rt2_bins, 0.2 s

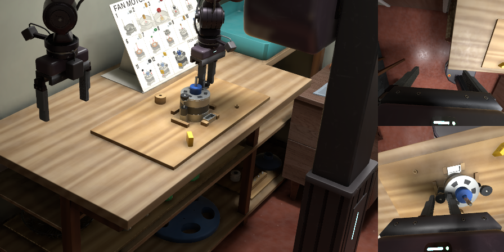R 437 -257 108, 0 0 -100, 11 99 0, 31. L 401 369 294, 0 0 -100, 0 -100 0, 110. Base. Camera -478 1218 953, 47 -72 -50, -82 -57 6

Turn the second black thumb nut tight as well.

0 128 128 128 128 129 213 182 128 128 128 128 128 128 0 128 128 128
